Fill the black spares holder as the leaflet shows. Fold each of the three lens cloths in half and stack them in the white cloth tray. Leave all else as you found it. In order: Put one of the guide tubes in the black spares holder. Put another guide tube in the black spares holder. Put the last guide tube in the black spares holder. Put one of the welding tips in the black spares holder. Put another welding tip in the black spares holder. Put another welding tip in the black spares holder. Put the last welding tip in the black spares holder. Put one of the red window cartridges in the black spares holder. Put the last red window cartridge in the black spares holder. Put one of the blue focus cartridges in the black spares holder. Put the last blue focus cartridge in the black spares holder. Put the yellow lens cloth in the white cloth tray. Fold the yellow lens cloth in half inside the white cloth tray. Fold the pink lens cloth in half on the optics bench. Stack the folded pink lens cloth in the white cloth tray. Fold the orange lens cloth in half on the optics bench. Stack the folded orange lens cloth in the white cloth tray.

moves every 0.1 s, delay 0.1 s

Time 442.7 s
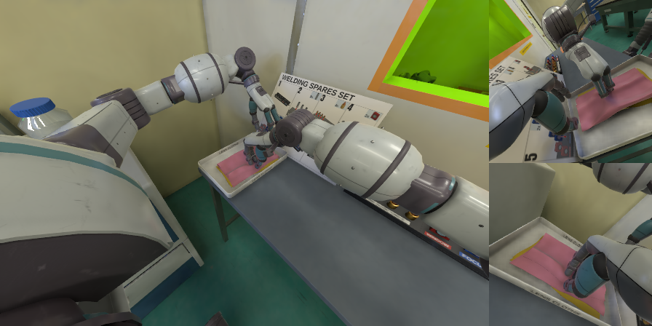C546 R507615365496600505435494576006t521539653i530566653m506565653e602562259 L517595398506600494431509572058t524461653i530383655m506382655e405560366 E548545

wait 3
R500501500 L497500503
R500499500 L493499506
R500496500 L486498510
R500494500 L481497512
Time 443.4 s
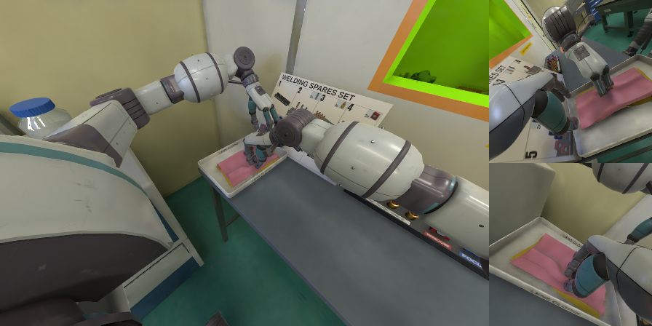C546 R507615365496600505435494576005t521539653i530566653m506565653e602561258 L516595399506600494431509572058t524461653i530383655m506382655e405560366 E548545

R500493500 L478497515
R500494500 L476496517
R500496500 L477497517e492491498
L482498513
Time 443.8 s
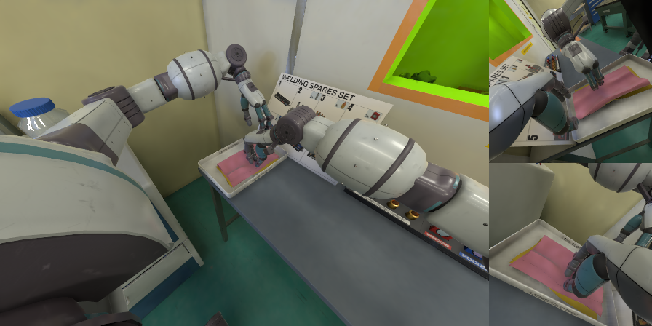C546 R507612365496600505435494576006t521539653i530565653m506565653e603560258 L508594405506600494432509572058t524461653i530383655m506382655e401558365 E548545

L491499506
hold
hold
R503500502t500502500i500509501m500509502 L500500500500499500500
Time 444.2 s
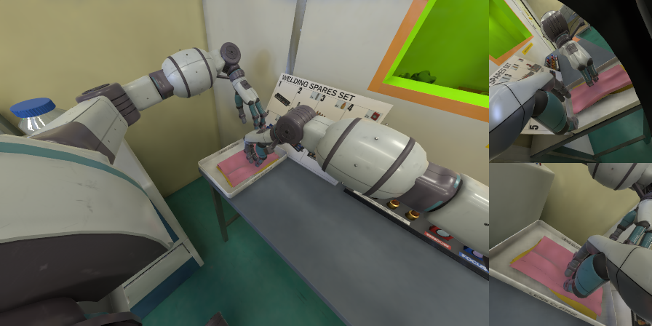C546 R507612365496600505435494576006t521539653i530565653m506565653e603560258 L503593408506600494431509572058t524461653i530383655m506382655e399556365 E548545

R506500505t500499500i500513501m500513502 L499500499500498500500
R510499509t500495500i500514501m500514501 L498499499500497500500
R513499512t500492500i500511501m500511500 L498499498500496500500
R516499515m500507500 L498498498500494500500
